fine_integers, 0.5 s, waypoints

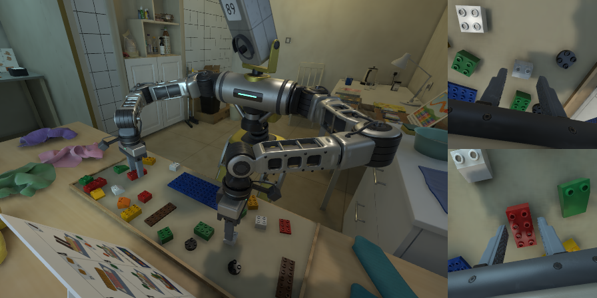R 422 -285 32, 0 0 -100, -16 -99 0, 46. L 470 156 60, 0 0 -100, 99 14 0, 46. Base. Camera 802 302 493, -76 -43 -49, -51 86 5
42176,-28504,3169,-31281,2519,57,4614,46975,15563,6015,-20586,-23711,23,4608,0,0,0

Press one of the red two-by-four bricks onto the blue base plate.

42062,-28514,2725,-31246,2507,-82,614,46971,15563,6030,-20590,-23709,21,4608,-4,1,-2
